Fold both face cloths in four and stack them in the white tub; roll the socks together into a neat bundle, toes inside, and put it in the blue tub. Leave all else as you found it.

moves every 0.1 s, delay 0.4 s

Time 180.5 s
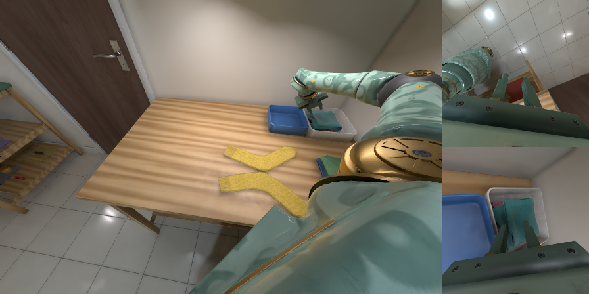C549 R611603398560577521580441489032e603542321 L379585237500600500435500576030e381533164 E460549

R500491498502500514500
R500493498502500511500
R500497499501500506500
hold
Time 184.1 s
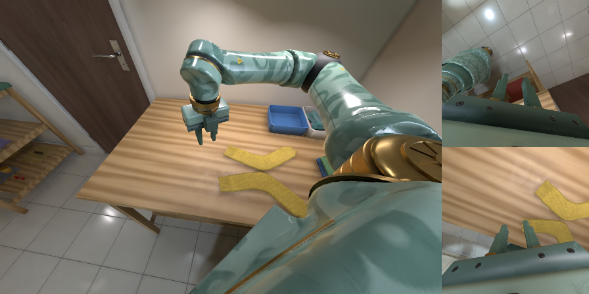C549 R488584327493599508591503542032e560541342 L379585237500600500435500576030e381533164 E460549

B506515462
B508520448
B510523438
B511526432
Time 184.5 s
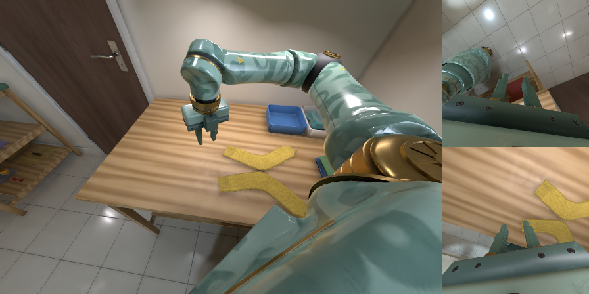C549 R488584327493599508591503542032e560541342 L379585237500600500435500576030e380533164 E460549

B511526430
B510526432
B509524438
B508520447
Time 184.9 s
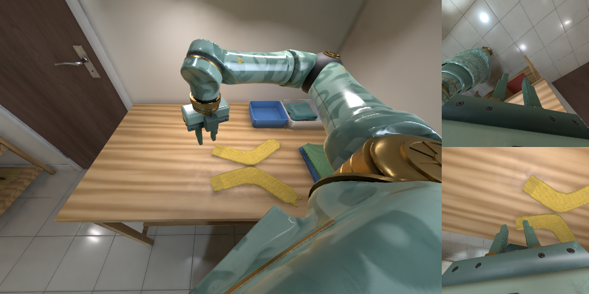C549 R488584327493599508591503542032e560541342 L379585237500600500435500576030e381533164 E460549

B507515459
B504509475
hold
hold
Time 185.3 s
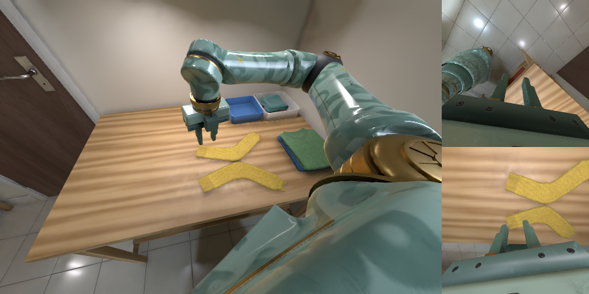C549 R488584327493599508591503542032e560541342 L379585237500600500435500576030e381533164 E460549

hold
hold
R500500500500499500500
R499501502500492499500
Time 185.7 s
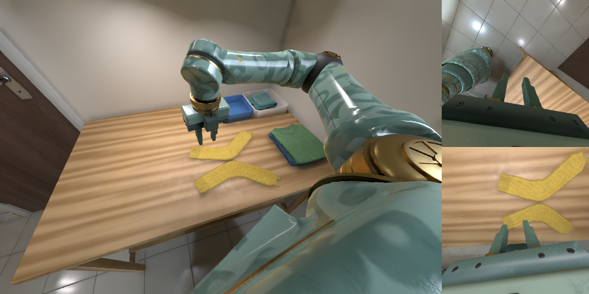C549 R488584327493599508591503542032e560541342 L379585237500600500435500576030e381533164 E460549

R497502504500483499500
R494504507499475498500
R493505509499469498500
R493505509499466498500
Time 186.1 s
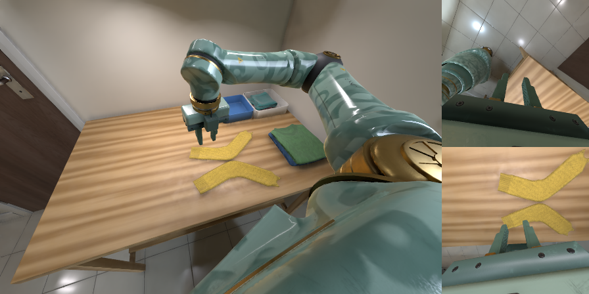C549 R488584327493599508588502547032e560541342 L379585237500600500435500576030e381533164 E460549

R493505509500465498500
R493505509500465498500
R493505509499465497500
R493505509499465497500
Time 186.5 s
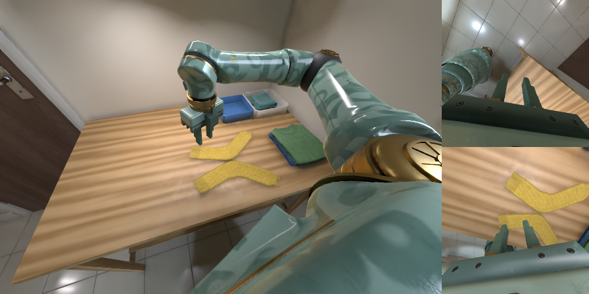C549 R485586331494600504560501580032e559539342 L379585237500600500435500576030e381533164 E460549

R493506510500464498500
R493509510500464499500
R493513509500464499500
R493517510500465499500
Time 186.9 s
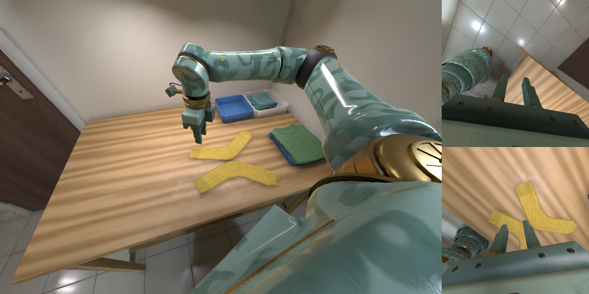C549 R481589335497600501512500599032e555538343 L379585237500600500435500576030e381533164 E460549

R493519510500465499500
R493520510500464500500
R492521510501464500500
R492520510501465500500
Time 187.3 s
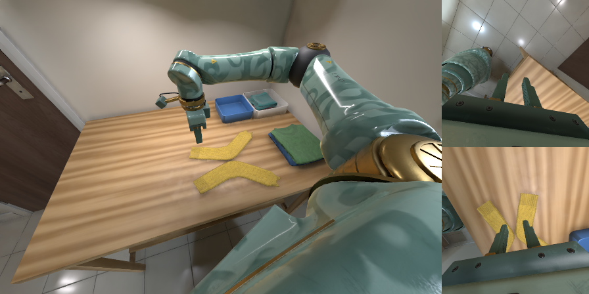C549 R478594339499600500459500591032e551537343 L379585237500600500435500576030e381533164 E460549

R493520510500465500500
R493519509500466500500
R494518509501469500500
R495514507501475500500
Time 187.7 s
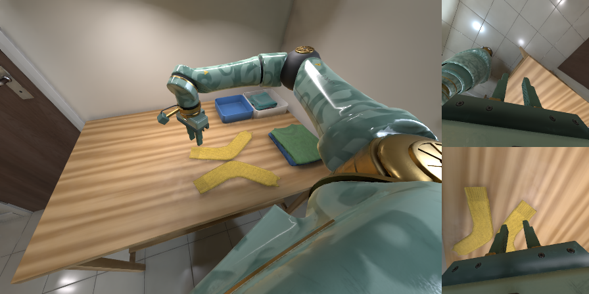C549 R474604344500600501418500558032e546539343 L379585237500600500435500576030e381533164 E460549

R496509505500482500500
R498504502500491500500
hold
hold
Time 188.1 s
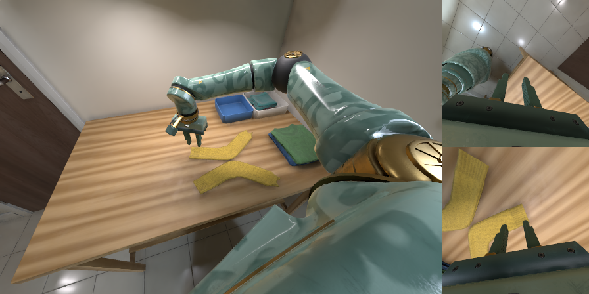C549 R472612348500600501401500516032e542541343 L379585237500600500435500576030e381533164 E460549

R500499500500500500500
hold
hold
R501502500
R501513501
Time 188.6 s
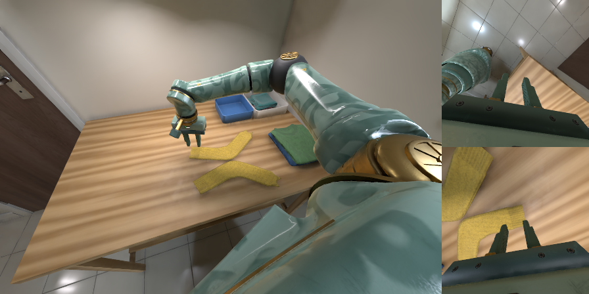C549 R471613348500600501400500508032e541541343 L379585237500600500435500576030e381533164 E460549

R501526502
R501531502
R502527502501500501500
R501517500
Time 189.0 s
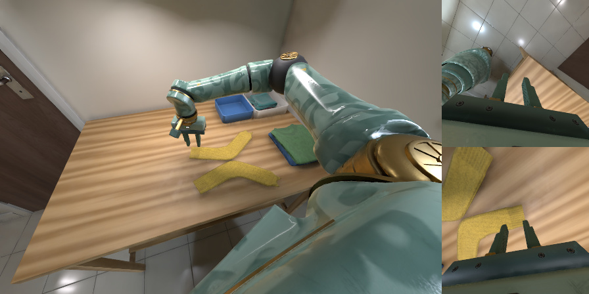C549 R471614349500600501400500507032e541543343 L379585237500600500435500576030e381533164 E460549

R501507500
R500502500
R500501500
hold
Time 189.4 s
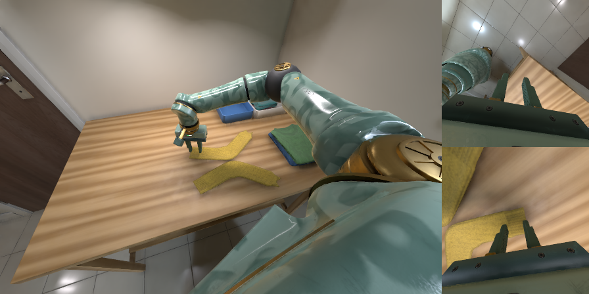C549 R471626349500600502400500507032e540549342 L379585237500600500435500576030e381533164 E460549

hold
hold
R500501500
R500502500
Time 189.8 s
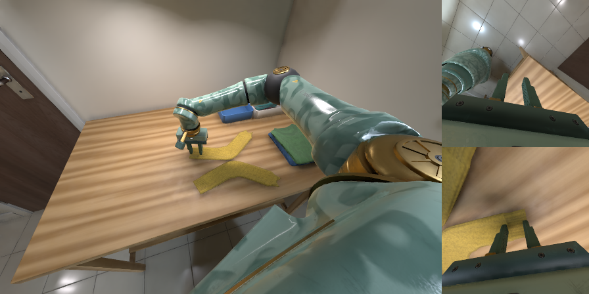C549 R471627350500600502400499507032e540549342 L379585237500600500435500576030e381533164 E460549

R501502499
R501502499
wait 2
R501502500500500499490
R501502500500500499490
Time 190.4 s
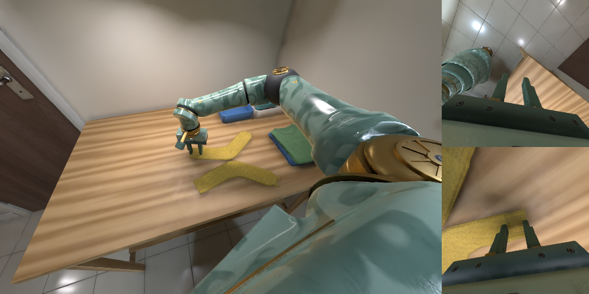C549 R471627350499600502400499507032e540549342 L379585237500600500435500576030e381533164 E460549

R501502499500500499490
R501502499500500500490
R501502499500500500492
R501502500500500500494
hold
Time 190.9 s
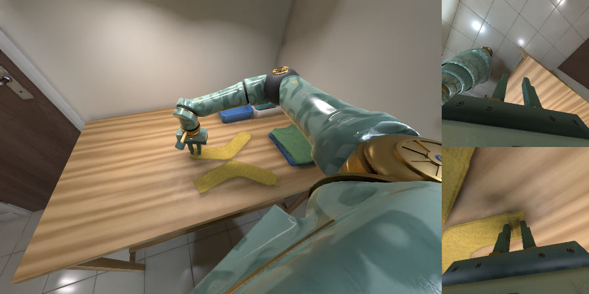C549 R471627350500600502400500507022e540549343 L379585237500600500435500576030e381533164 E460549

hold
hold
hold
hold
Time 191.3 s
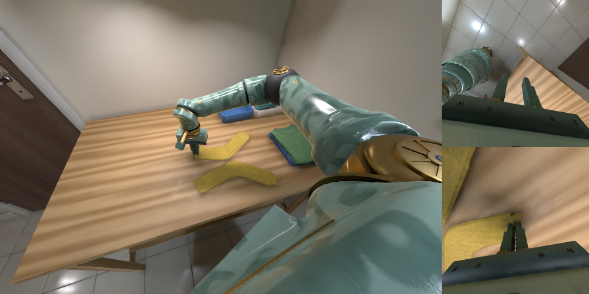C549 R471627350499600502400499507004e540549343 L379585237500600500435500576030e381533164 E460549

hold
hold
R501503500
hold
R501502500
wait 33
R501503500
hold
R501502500
hold
hold
hold
hold
R505488500499500499500
R509474499499501499500
R513459499499503499500
R518450498499505499500
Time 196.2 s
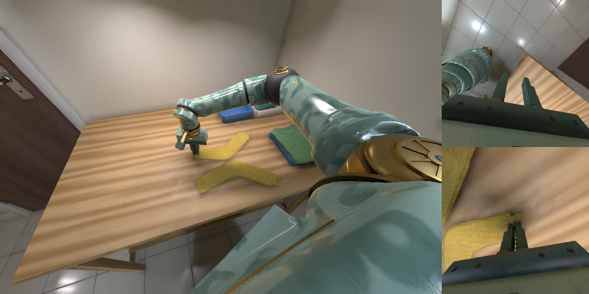C549 R471627350499600502400499507004e540549343 L379585237500600500435500576030e381533164 E460549

R522445498499511500500
R524444498499517500500
R525443498499520500500
R526444498499521499500
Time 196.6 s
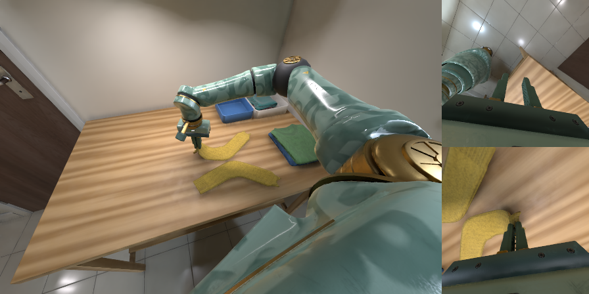C549 R476614349501600501401500510004e544544343 L379585237500600500435500576030e381533164 E460549

R525446498499523499500
R524450497500524499500
R522457497500528500500
R519466497500531500500
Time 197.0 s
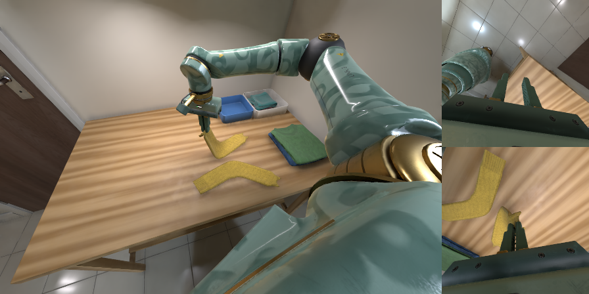C549 R486590348500600500406500534004e556532342 L379585237500600500435500576030e381533164 E460549

R517471497500533499500
R516473497500534499500
R516474496500534500500
R516474496500534500500
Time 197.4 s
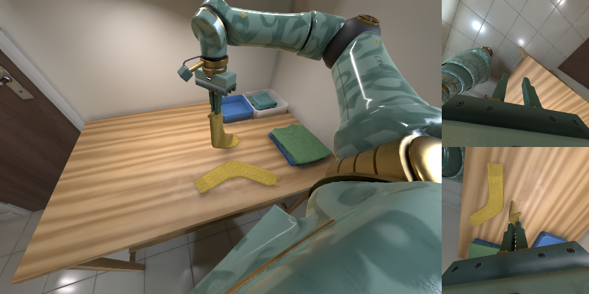C549 R497569347499600500430500571004e568524339 L379585237500600500435500576030e381533164 E460549

R516474496500534499500
R516474497500534499500
R516478496500534500500
R518483496500534500500
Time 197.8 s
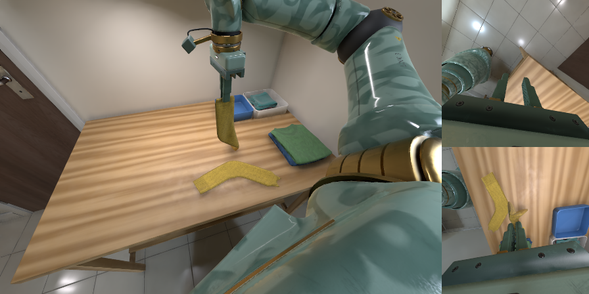C549 R504558346499600499474500597004e573521336 L379585237500600500435500576030e381533164 E460549

R522491495500534499500
R525498495500533499500
R526501494500533500500
R525504494500533500500
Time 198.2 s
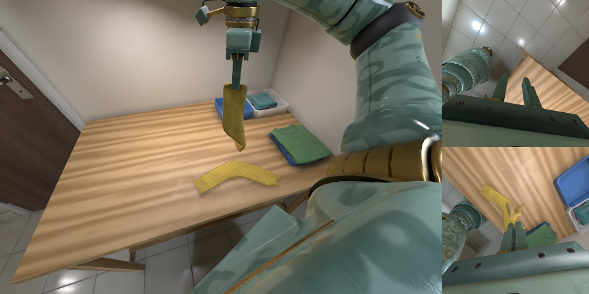C549 R511548344499600499525501597004e578520334 L379585237500600500435500576030e381533164 E460549

R519511493500529499500
R510521491500523499500
R497534489500513499500
R486546486500505500500
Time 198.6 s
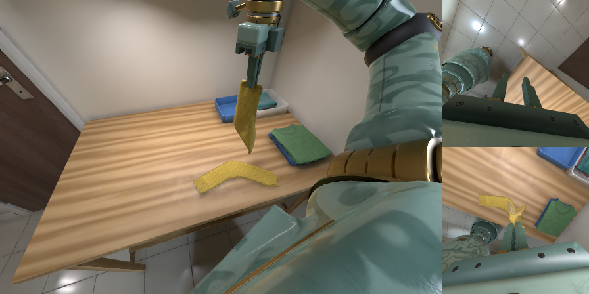C549 R522549342498600500569501572004e587524331 L379585237500600500435500576030e381533164 E460549

R479552484
R477553484
R476554483e484510510
R476554483e481510511
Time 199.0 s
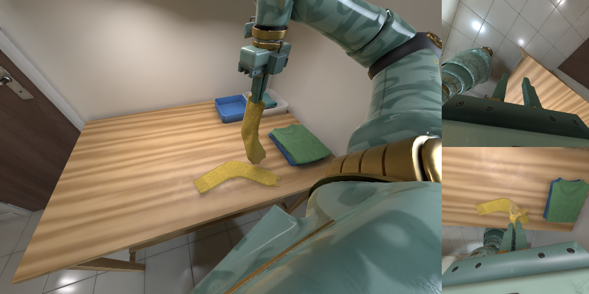C549 R523560339500600500583500555004e590529330 L379585237500600500435500576030e381533164 E460549

R474552482
R473550481
R473547481
R474542483
